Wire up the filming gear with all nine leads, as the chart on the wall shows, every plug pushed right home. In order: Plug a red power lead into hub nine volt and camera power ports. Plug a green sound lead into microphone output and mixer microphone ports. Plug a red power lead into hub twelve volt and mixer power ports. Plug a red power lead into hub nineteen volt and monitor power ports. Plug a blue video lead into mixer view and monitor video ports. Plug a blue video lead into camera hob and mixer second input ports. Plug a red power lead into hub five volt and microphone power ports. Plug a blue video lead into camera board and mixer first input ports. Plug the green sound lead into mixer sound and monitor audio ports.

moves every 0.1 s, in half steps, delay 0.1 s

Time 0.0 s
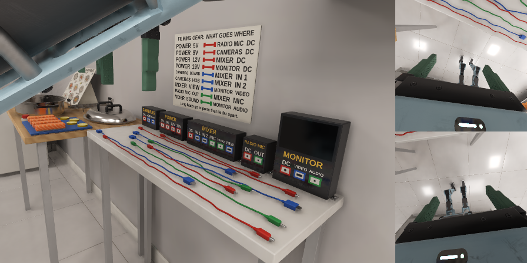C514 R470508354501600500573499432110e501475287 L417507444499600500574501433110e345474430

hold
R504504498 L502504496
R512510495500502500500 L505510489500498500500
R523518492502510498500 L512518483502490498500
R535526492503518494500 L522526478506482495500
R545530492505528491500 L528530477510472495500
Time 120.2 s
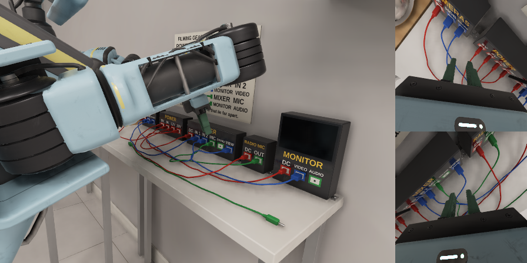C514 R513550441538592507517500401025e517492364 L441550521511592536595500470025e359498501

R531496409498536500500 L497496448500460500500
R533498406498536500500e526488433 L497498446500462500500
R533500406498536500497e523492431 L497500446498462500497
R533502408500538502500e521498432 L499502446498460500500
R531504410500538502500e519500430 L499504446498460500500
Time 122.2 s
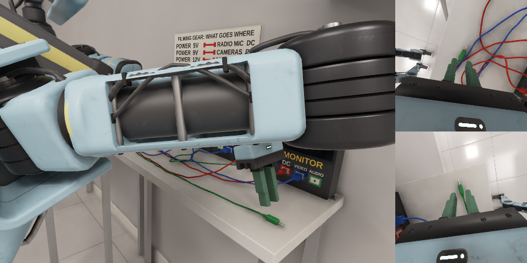C514 R541566364524593471423500436022e527502304 L440566478472593525567500574022e389497497

L500500500
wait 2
R498502500 L498502500500508500496
R496506502500498500500 L494504501500518500500
R496510502500496500500 L494508503500528500500
R498512500500494500500 L494510505500534502500
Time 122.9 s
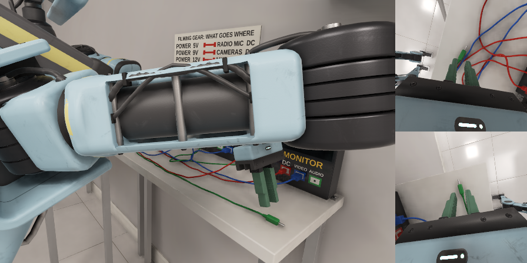C514 R540567365524593472424500435022e528503305 L440567478475593527573500568018e388497498

R500516500500494500500 L494516505500536502500
R502522498500496500500 L494522505500534500500
R504530496 L493530509500522500500
R505532493 L493532509e498512502
R506524495 L495524507e498508502
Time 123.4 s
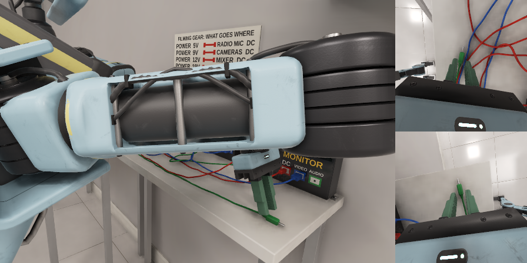C514 R541573364525593472426500433022e528505304 L438573479481593533589501546018e386500499

R506514497 L498514504e500500500
Le498504502
hold
R500504500500498500478 L498512504500498502482
hold
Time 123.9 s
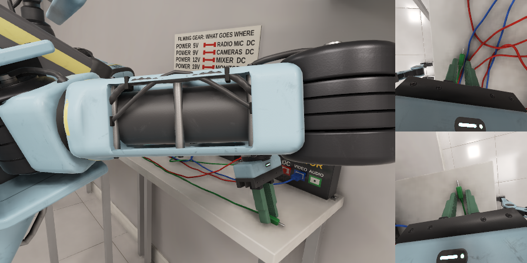C514 R541575363525593472426500432022e528506304 L438574480482593533589500546017e385500499

L498512504
hold
hold
hold
R504496504 L492504499
R504484504 L489492495
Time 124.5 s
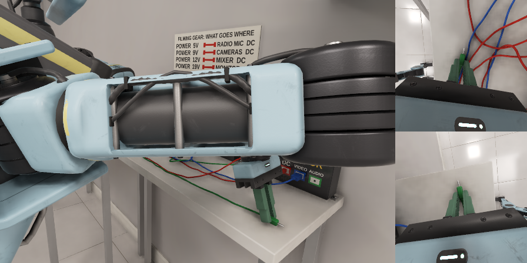C514 R541575363525593473427500432011e528506303 L438574480482592534589500546011e385500499

R509460507500496500500 L489468493500504500500
R513442513500492500500 L495444494500508500500
R524440520500480498500 L514438503500518500500
R531446527500468498500e497476508 L535446511500528502500
R535456531498462500500e497474508 L548456515500534500500
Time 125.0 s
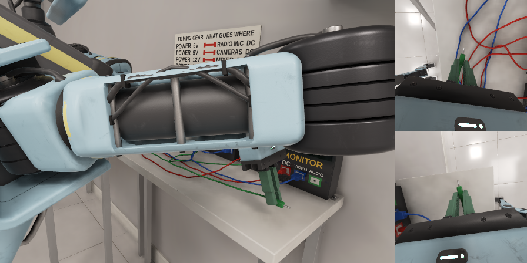C514 R545563367529593476435500424011e527501304 L438563479485592535593500537011e383494498

R535466529500460500500 L554466515500534500500
R535470529500460498500 L561470512500534500500
R535474529500462498500 L567474505500534500500
R533478531500462498500 L572478501500536498500e537488484
R533480529502460500500 L578482494500536498500
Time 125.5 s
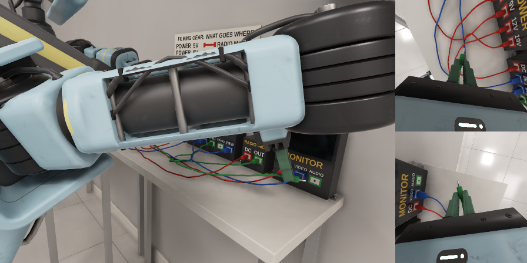C514 R555555374536592486465499406011e527498306 L454554482496593538600502506011e390491495

R531482527502460500500 L581484486500534498500
R528488523500462498500 L582490480500534500500
R526492522500462498500 L584494472500536500500
R524494518500460500500 L583496464500536498500
R519498514500460500500 L580498458500534498500
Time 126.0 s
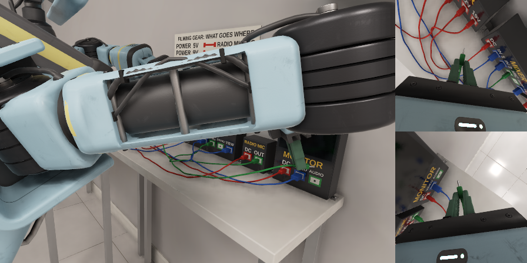C514 R562551381538592500501500400011e527499305 L476551477509593536596502473011e405492489

R517502512500462498500e497500488 L578500452500534498500
R515506511502462498500 L575506448500534498500e553504465
R511510509502460500500 L571510447500534498500
R509514507500460500500 L565510447500536498500
R509516505500462500500 L559516450500536498500
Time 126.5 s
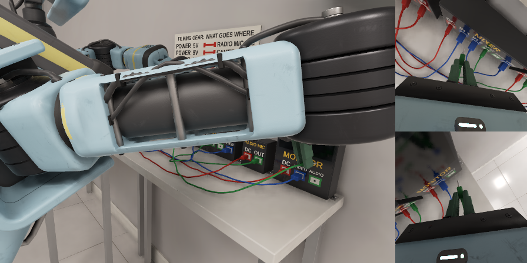C514 R566553384536592514538500407011e526501302 L497552464520593532583501444011e419494480

R509524505500462500500 L557526450500534498500
R509534507500464498500 L558534452500532500500
R509550507500476498500 L549546463500522500500
R511556507502488500500 L534554481500512498500
R509546507 L520546494
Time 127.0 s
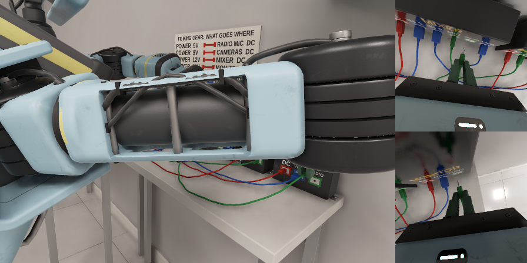C514 R569562386531592523563499422011e527507300 L511561452528593525566501424011e429502473

R505530506500498500500 L508530501
R500514504 L502514502
hold
hold
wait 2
R502498500 L500498502
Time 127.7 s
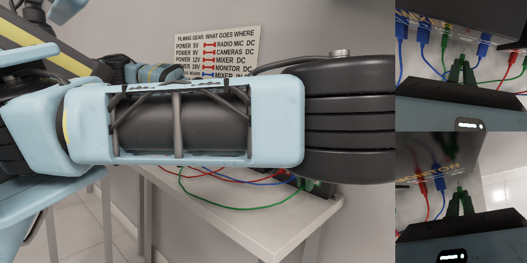C514 R570568387530592524564499423011e527508301 L513567452529592525565501424011e430505472

R504498500 L502496504
R506498503498502500500 L507494509502498500500
R511498507 L511494513504498500500
R513498511 L516496515
R513500511e504494518 L516500515502500500500
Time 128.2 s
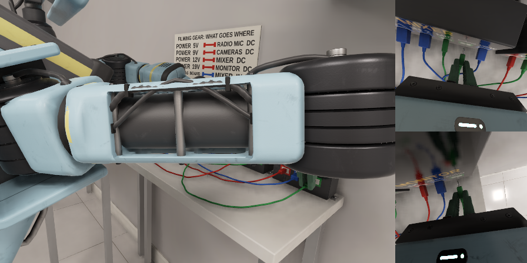C514 R572567388530593523563498423011e528507304 L515565455529592527565502424011e430504471

R513500511e504490520 L515502513
R513498513e504496518 L513500513
R517498514e504500516 L518502518
R520498516 L518502518
R519498514 L520502520
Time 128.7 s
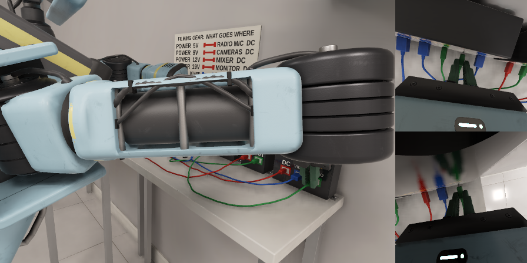C514 R575567390529593522563498423011e529506308 L518565457527592526565502424011e432506469

R522498516 L522502522
R522500518 L522504522
R517500514 L518504518
hold
hold
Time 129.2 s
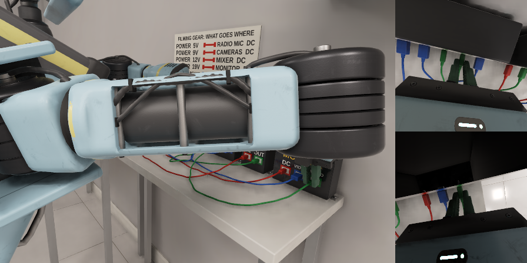C514 R575567391529593521563498423011e529507310 L519565458526593526565503424011e433506468

R511500509 L513504513
R504500504 L507504507
L505502508
R504498504
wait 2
R502502502500500500500 L502502502500500500500
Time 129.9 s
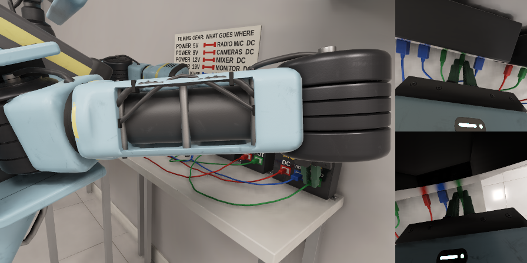C514 R575567391529593522563498423011e529507309 L519565458528592526565502424011e432506469

hold
hold
hold
R500500500 L500500500
hold
hold
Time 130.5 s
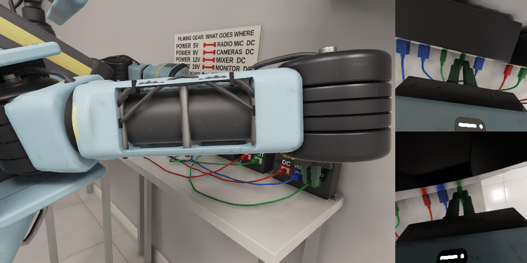C514 R575567391529593522563498423011e529507308 L519565458528592526565502424011e432506469

hold
R500500500500500500510 L500500500500500500510
R500500500500500500509 L500500500500500500509
hold
hold
R500498500 L500498500
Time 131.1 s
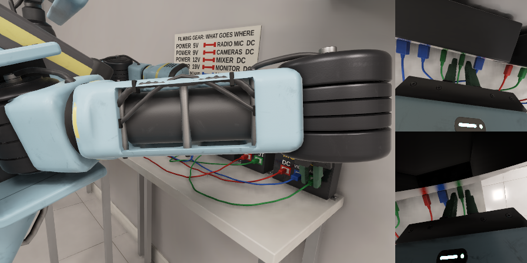C514 R575567391529593522563498423020e529507308 L519565458528592526565502424020e432506469

R500488500 L500490502
R496472498502500498500 L496474504502498498500
R481452494 L482452500
R461436490 L461436494
R436430486 L435432490
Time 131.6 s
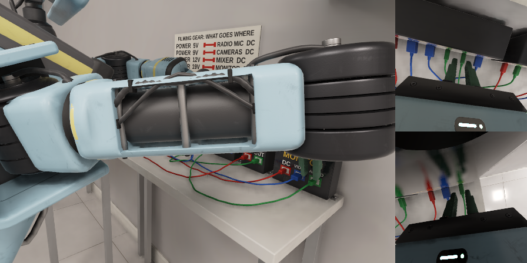C514 R571558390530592523563498423020e528504305 L515556457528592527566502425020e429500472

R418436486 L413436491
R408446485500498502500e485476467 L401446492498500500500
R404456483500498502505 L397456492498500500505
R400466484498498502500 L393466492
R396472486498498502509 L389472491498500502508e422470540
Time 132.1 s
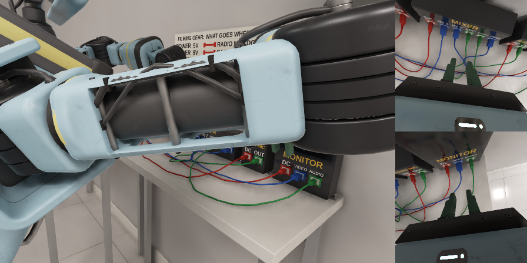C514 R547544386530592524564499423025e524499296 L489543455529592526566501424025e410489485

R394476486 L387478493e421476536
R396482486500498502508 L389482493498500502509e421482532
R408488487 L401488494e428490527
R423490490500498502503e502500504 L417492494498500502503e440492520
R445494493 L441496498
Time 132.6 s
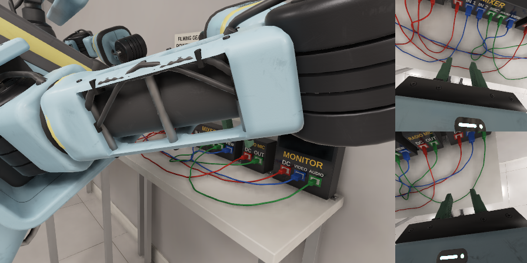C514 R522538383530592525565500424045e523496294 L461538453529592525565500424045e391485492

R467500495 L466500499
R486502497498500502500 L486500499
hold
hold
hold
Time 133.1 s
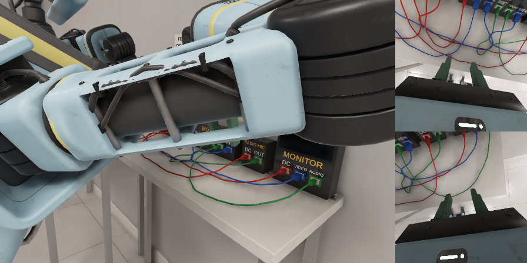C514 R518538382529593525565500424045e523496295 L457538453528593525565500424045e387484494

hold
hold
hold
hold
hold
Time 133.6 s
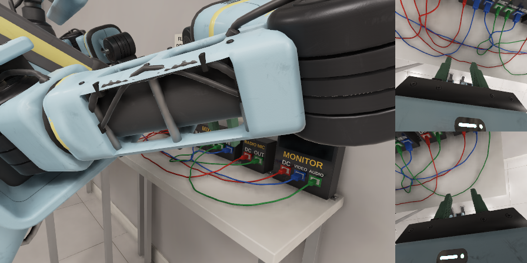C514 R518538382528593524565500424045e523496295 L457538453528593525565500424045e387484493

hold
hold
hold
hold
hold
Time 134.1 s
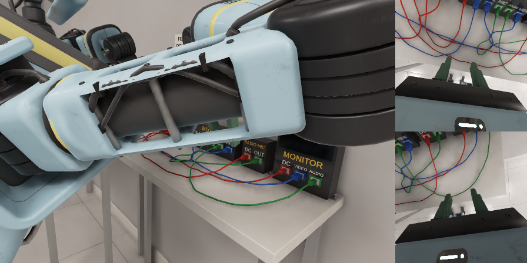C514 R518538382528593524565500424045e523496295 L457538453528593525565500424045e387484493

done
